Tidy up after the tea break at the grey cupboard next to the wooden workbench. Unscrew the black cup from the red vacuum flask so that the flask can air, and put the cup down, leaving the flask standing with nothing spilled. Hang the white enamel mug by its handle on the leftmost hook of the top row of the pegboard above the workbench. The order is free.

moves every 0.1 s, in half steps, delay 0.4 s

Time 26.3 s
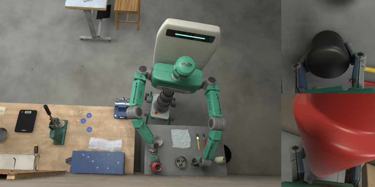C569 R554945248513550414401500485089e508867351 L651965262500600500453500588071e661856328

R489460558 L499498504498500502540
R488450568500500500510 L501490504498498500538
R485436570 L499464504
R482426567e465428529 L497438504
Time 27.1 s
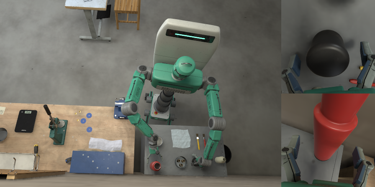C569 R552933266513550414401500485106e496849358 L651961262500600499452500588116e661851330

R433424563e440440570 L426458538471496538500
R427434564e439450574 L415462543469494542500
R421444564e433462579 L407464548469492544500
R415454565e428476584 L402466551471490544500
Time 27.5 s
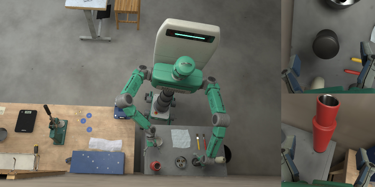C569 R543914278513550414401500485116e484832371 L646946264489599492452502588116e666836335

R410468568e413502590 L398472553475488539500
R404476567e401526597 L396474555478486537500
R401488565e404544599 L397480559482482531500
R405496560e414554598 L397486559487480526500
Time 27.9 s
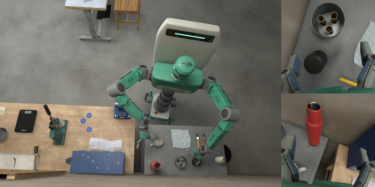C569 R528901292513550414401500485116e469823389 L628939274462587469446506584116e680829340

R424500550e437546578 L393492562493478521500
R448502535e460536553 L395496564496474515500
R476500517e481520525 L401504563499470508500
L405510562502468504500
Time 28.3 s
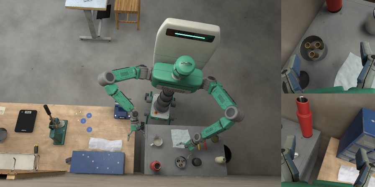C569 R508898306513550414401500485116e449831411 L606935286448570452435504576116e680831339

L409516562506464499500
L417518559509462495500e344498542
L436514550509468493500e376502542
L456510536505478493500e425510526
